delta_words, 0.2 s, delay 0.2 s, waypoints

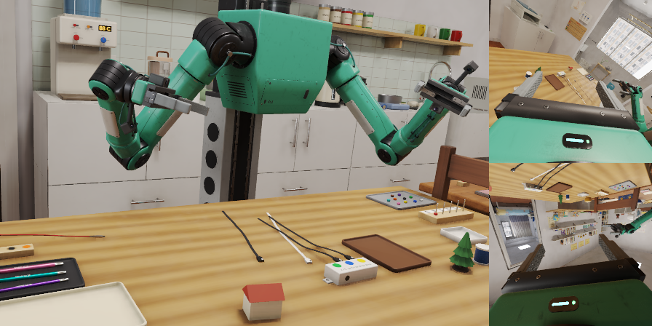R -98 110 992, 95 20 -26, 24 12 96, 110. L 485 54 1136, -46 7 -89, -83 -38 40, 110. Camera 335, 2 22 98, 100 -8 0

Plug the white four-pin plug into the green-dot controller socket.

R right 44 down 22 near 48 tipnear 24 cw 1 tipleft 17 L right 0 tipaway 0
